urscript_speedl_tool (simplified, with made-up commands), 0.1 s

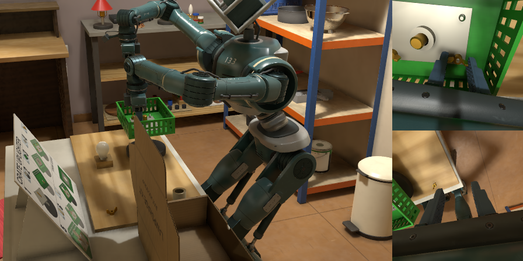R -256 549 1854, 0 100 0, -15 0 99, 44. L -188 639 1539, 1 100 2, 18 1 -98, 31. Base. Camera 1522, 0 39 92, 100 0 0

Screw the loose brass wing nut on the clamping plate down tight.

right: speedl(in_tool([0.000, 0.000, 0.000, 0.00, 0.00, 0.00]), a=5)
right: rq_move(154)
left: speedl(in_tool([-0.004, 0.000, 0.000, 0.02, -0.05, 0.02]), a=5)
left: rq_move(154)
set_base([0.000, 0.000, 0.00])
